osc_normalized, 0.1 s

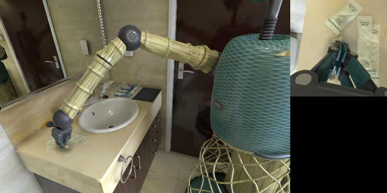R 992 -179 38, 36 -31 -88, -67 -75 -1, 2. Base. Camera 633 553 634, -15 -88 -45, -98 19 -4

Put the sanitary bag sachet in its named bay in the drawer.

[0.000, -0.002, 0.083, 0.000, 0.000, 0.000, 1.00, 0.000, 0.000, 0.000]
